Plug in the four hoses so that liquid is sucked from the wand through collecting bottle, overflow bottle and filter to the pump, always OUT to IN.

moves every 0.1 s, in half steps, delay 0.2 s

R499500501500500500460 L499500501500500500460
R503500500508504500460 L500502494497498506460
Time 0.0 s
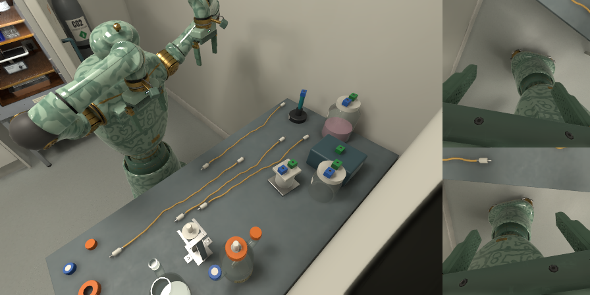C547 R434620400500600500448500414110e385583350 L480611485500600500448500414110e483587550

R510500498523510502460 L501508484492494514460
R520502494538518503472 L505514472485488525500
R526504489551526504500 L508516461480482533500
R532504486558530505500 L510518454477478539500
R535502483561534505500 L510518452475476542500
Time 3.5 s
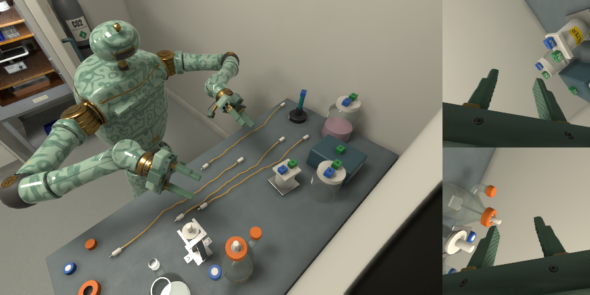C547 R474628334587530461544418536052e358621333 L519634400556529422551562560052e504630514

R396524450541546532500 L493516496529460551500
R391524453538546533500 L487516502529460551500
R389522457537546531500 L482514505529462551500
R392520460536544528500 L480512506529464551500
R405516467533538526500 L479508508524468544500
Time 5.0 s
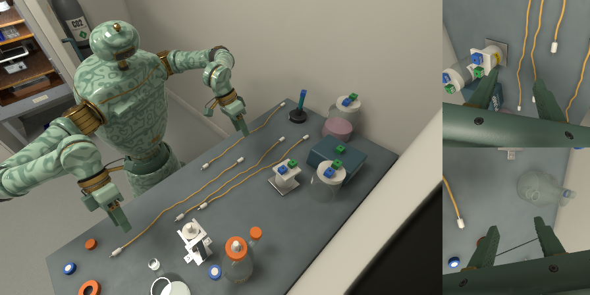C547 R427639314527586456573452451052e345616336 L514640400537591481461534585052e494607480

R457564496494522530500 L499572516515494495500
R447576495494528538500e521498495 L501574517521492492500
R443582496495530544500e528494493 L499568518525490491500
R440586497495528544500 L498564520525490491500
R439590498496526545500 L498566520527492492500
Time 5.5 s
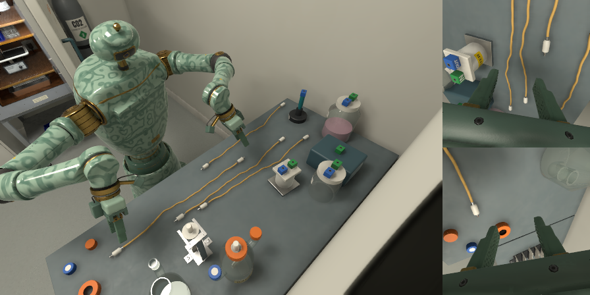C547 R417654313498587451572467439052e347617335 L514657404542590494458525587052e494613479

R442582501497522544500 L497570521529492489500
R446570502497518544500 L492576523534492487500
R458558504499514537500 L491572519531492490500
R472546504500508527500 L493558513522496494500
R483530503502504515500 L496536507511498497500
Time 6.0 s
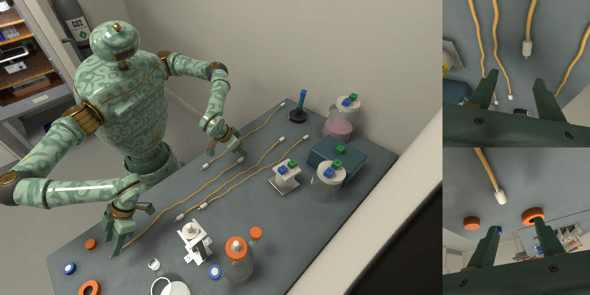C547 R404673313458577452567491427052e356618334 L513673408549585519453508588052e490619470

R493512502500502506500
hold
L499498501
hold
hold
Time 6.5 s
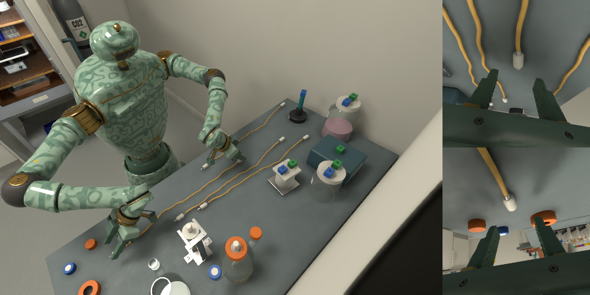C547 R400681313446570454565500424052e361619333 L513682410551581529451500587052e486624465

hold
R500496503
hold
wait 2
R502516504501498501475 L500514500501500499480
R503530506501496501500 L499526499
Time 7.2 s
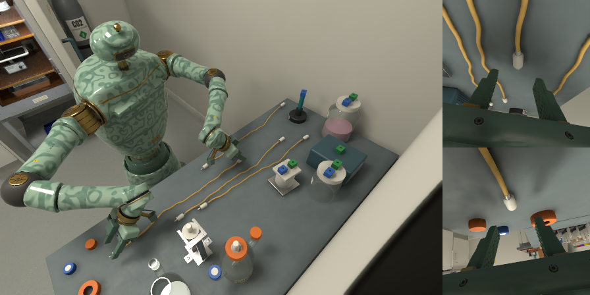C547 R400680313446571454565500424052e361619333 L513682410551581528451500587052e487624465

R503536506 L497532497
R502532504 L499528499500498500500
R499526501 L499522501
R499520501 L499518501
R499510501
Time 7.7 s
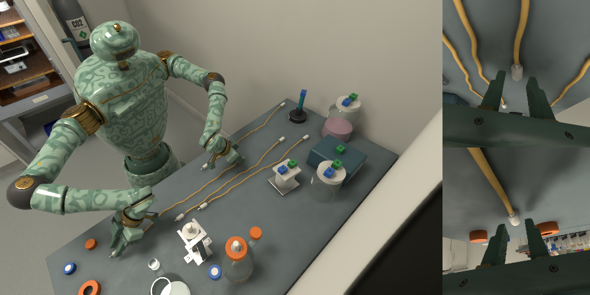C547 R401687314446570454566501425027e363622333 L513688410552581529450500587032e486628464

L500502500
hold
R500500500500500500473 L497500500500500500468
hold
hold
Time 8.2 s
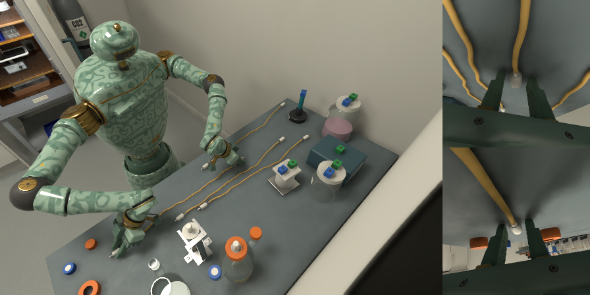C547 R401690314446571454566500425027e364624333 L513690410551580530450500587032e485630464

hold
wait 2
R522482515507500493500 L499482499495500509500
R548466528515502484500 L497462500489500517500
R577448541522506474500 L504444507484494526500
R592442550526510467500 L510438512481484532500
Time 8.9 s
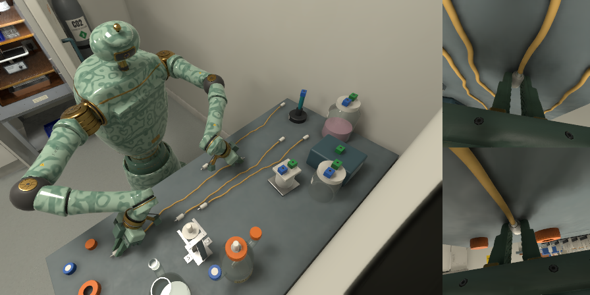C547 R402689315448572455566501425014e364623333 L512689409550582529450500587014e486629464

R603438557527516462500 L520434516477472533500
R607438558528522461500 L526434522474464533500
R608436560528526458500 L532432524472460534500
R611438560527528457500 L536432526470458532500
R611438560524530454500 L542432525468456528500
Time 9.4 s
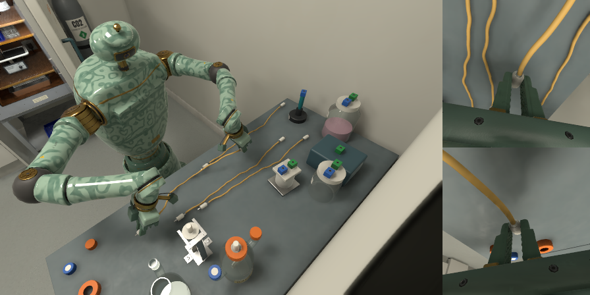C547 R423676326465590475559500419014e372615334 L515675412525595519438500579014e493620474

R613438558522530452500 L546432527466454525500
R614440557519530453500 L551432528464452521500
R617440557517532453500 L553432531464452518500
R618440555512532451500 L559430530462452514500
R618442552510532452500 L563428532461454510500e514484573
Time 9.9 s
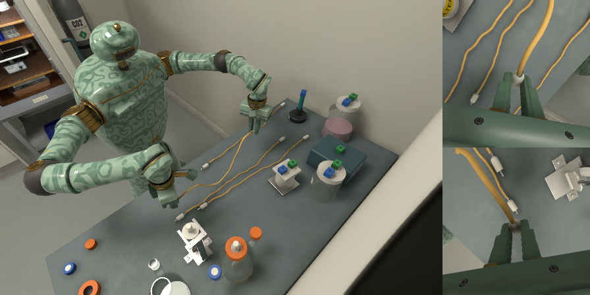C547 R455658343504600502534500406014e381611337 L527657419495599490410500544014e499615488

R616444551505530453500 L565428533461454507500
R618444552504530455500 L568428536463454504500
R618446552501528455500 L571428538466456501500
R615452550500526459500 L571430538469460498500
R601460544499522466500 L564438534476468497500
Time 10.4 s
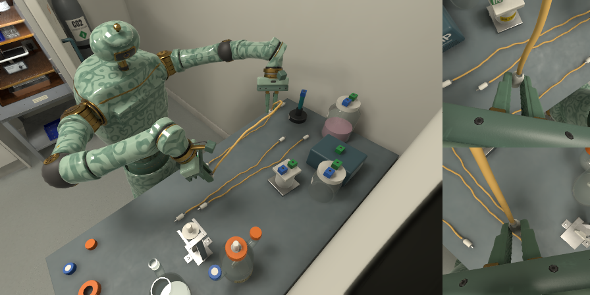C547 R483645356541591504509500400014e393609341 L542640427497591458400500506014e502611506

R579472535498516473500 L551452531484476496500
R545486520498508485500 L528472517
L509488505499496499500
hold
R499500499
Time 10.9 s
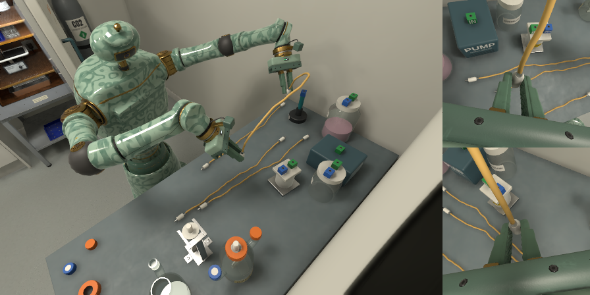C547 R509635367566575494490500401014e406608349 L558625436513579441403499477014e502609513

hold
hold
hold
R497498500 L496498502
hold
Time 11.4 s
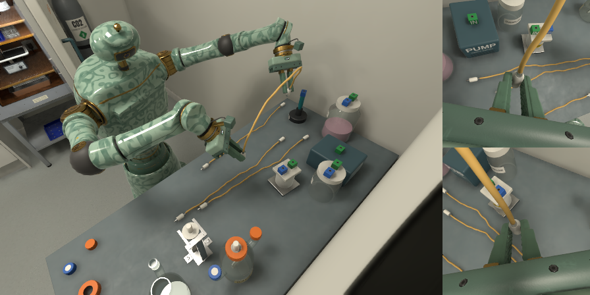C547 R510635367566575493490500401014e406608349 L558625436514580441403500477014e502609513

hold
hold
hold
hold
hold
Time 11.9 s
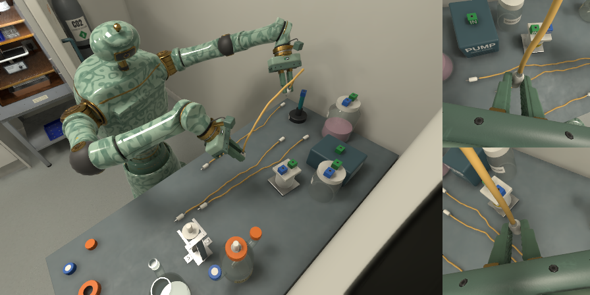C547 R509635367566575493490500401014e406608349 L558625436514580441403500477014e502609514

B501500500
B503500501
B505500502
B506500502
B507500502
B509500503
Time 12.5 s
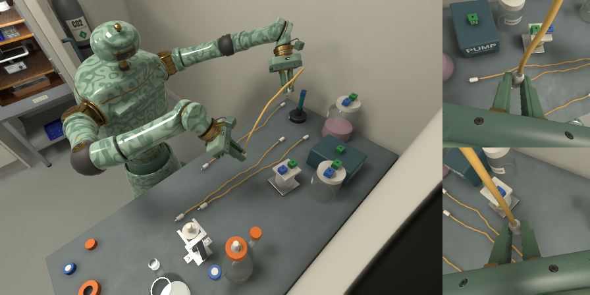C547 R511635367566575493490500401014e407608348 L559625436514580441403500477014e503609513

B511500504
B512501504
B513501504
L499498501 B515500504
B516500505
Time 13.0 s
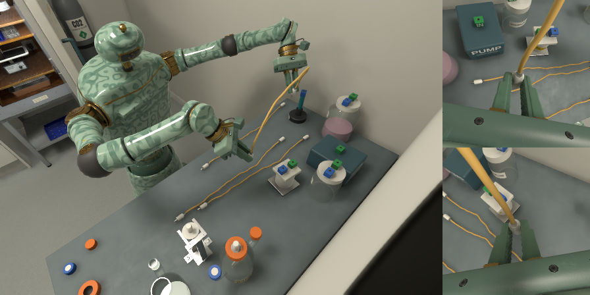C547 R516635366566575494491500400014e413608346 L564625435515580441403500476014e507609512

B517500505
B517501506
B518501506
B518500506
B519500506
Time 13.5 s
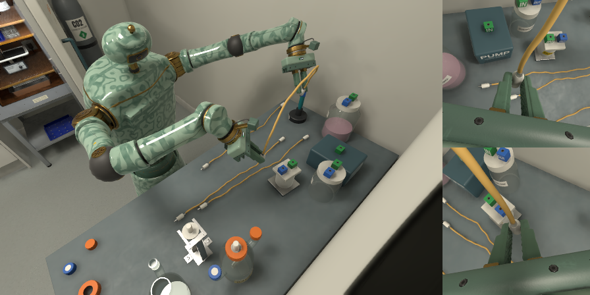C547 R525635365566575495493500400014e422608343 L572625435516580442403500474014e513609511

B519500506
B519501506
B519501506
B519500506
B519500506
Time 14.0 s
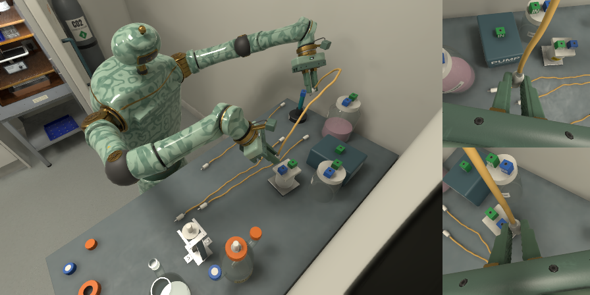C547 R535635363566575497495500400014e434608339 L580625434517580442404500472014e521609509

B518500506
B517501505
B516501505
B515500505
B514500505
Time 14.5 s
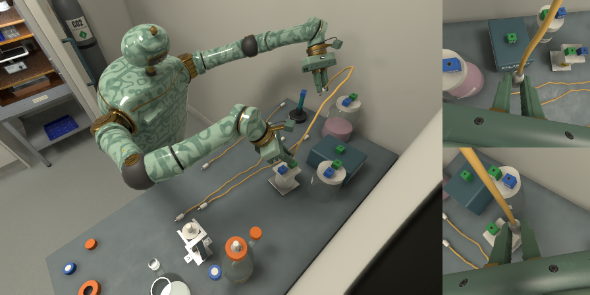C547 R547635362566575498497500400014e445608336 L591625434518580442405500470014e529609507

B513500504
B512500503
B511500503
B509500503
B508500503
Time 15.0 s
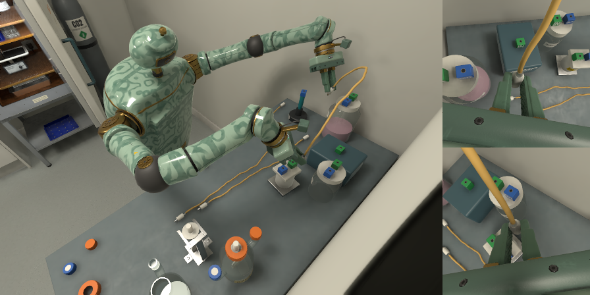C547 R555635361566575499499500400014e454608333 L598625434519580442405500468014e535609506

B506500502
B504501501
B502501501
hold
hold
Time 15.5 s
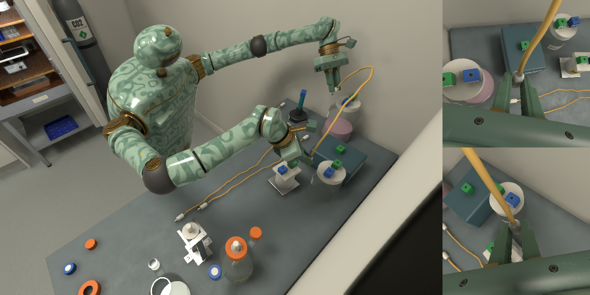C547 R559635361566575500500500400014e458608332 L601625434519580443405500467014e538609506

hold
hold
hold
R526502514500502497500 L525502510490494495500
R553508528499502496500 L553508520479488492500
R578516538498502494500 L572516527471482488500
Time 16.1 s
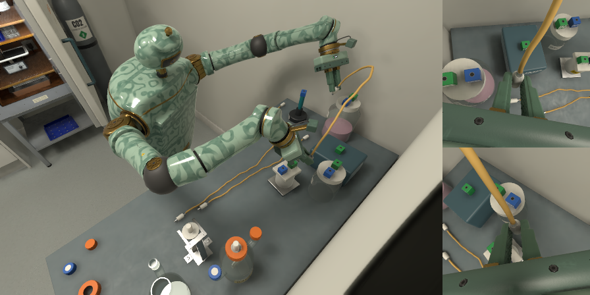C547 R560635361566575500500500400014e459608332 L601625434520580443406500467014e538609506

R588518537499504493500 L572516524468480485500
R585520530501504492500 L557514516473484487500
R574520520 L540514510481488490500
R560520511 L522514504
R546516504 L510512499497498497500
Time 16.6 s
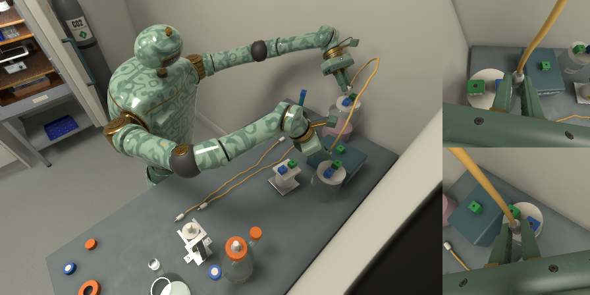C547 R577638368569572498498500400014e473612347 L616628439534564431410500456014e539618511

R525508502
L499502498
L497498500
hold
hold
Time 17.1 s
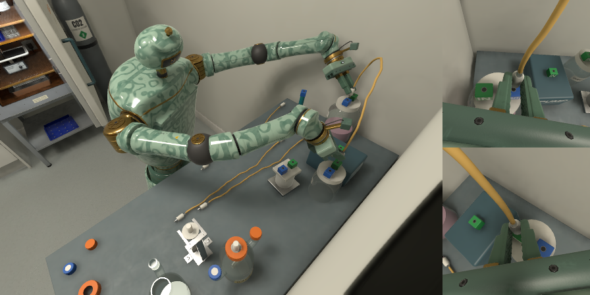C547 R589642370570571498497500400014e480615359 L620631439538559429412500453014e539621512

hold
hold
hold
R498506501 L496506501
R500512500 L493512501
R500516500 L496514501
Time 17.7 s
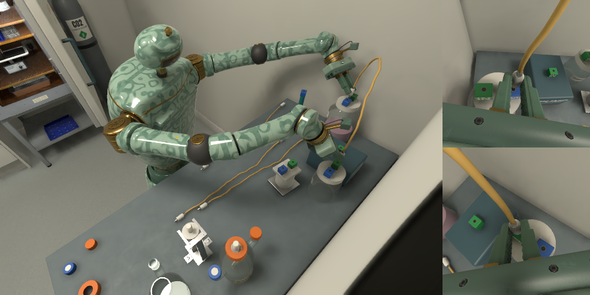C547 R589642370570571498497500400014e480615359 L620631439538559429412500453014e539621511

R500512500 L498512501
R498512501 L498512501
R498510501 L498510501
R497508500 L498508501
L497506503
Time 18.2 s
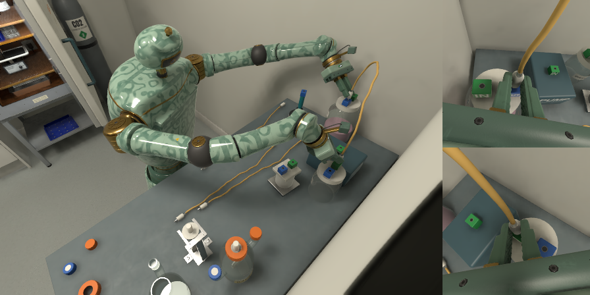C547 R590646370571571498497500400014e480617359 L620635439538559429412500453014e539623513

L497506503501500502500
hold
hold
R498512501 L498510501
R500518500498500504500 L500516500505500503500
R500524500498500507500 L499522498
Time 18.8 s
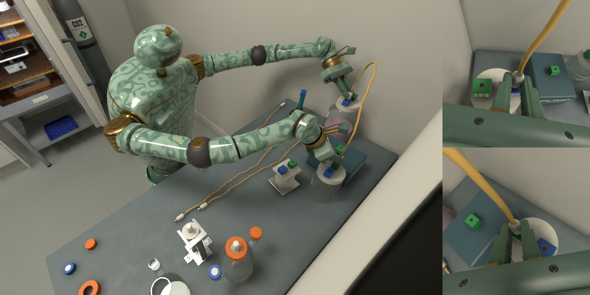C547 R590646370571570498497500400014e480618358 L620636439539558428412500452014e539624514

R500526500 L499524498507500505500
R500532500501500507500 L499528498
R500538500501500510500 L499534498508502506500
R500544500 L500538497
R500548500501500513500 L502538499509502508500
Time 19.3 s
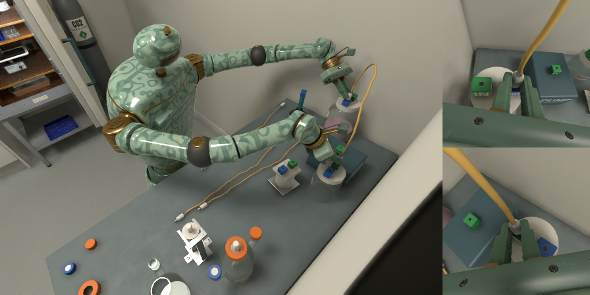C547 R590647370571570497497500400014e481618359 L620637439540558429412501452014e539624513

L500538497
hold
hold
R500520500500500506500 L500518500505500503500
R498502501500500500500 L498502501501500502500e496494514
